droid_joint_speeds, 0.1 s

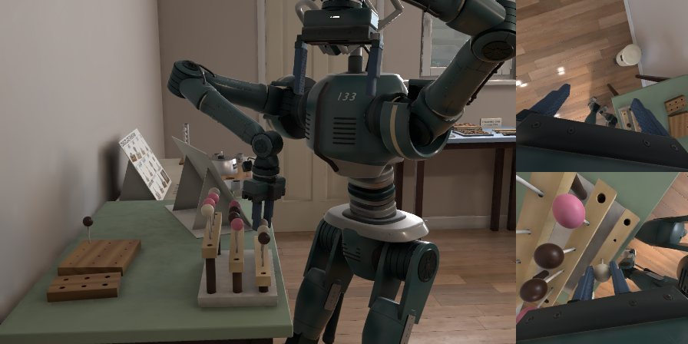R joints 109 20 -122 136 -96 65 13, 264 -90 137, 4 -8 -100, -99 -17 -3, 29. L joints 152 50 -124 84 -65 103 -129, 451 352 508, 20 8 -98, 42 -91 1, 110. Torso joints 436. Base. Camera 1102 1010 567, -59 -78 -21, -80 60 -2

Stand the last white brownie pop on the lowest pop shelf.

[-0.01, 0.00, -0.01, 0.01, -0.03, -0.01, 0.01, 0.75, 0.00, 0.00, 0.00, 0.00, 0.00, 0.00, 0.00, 0.00, 0.000, 0.000, 0.000, 0.00]
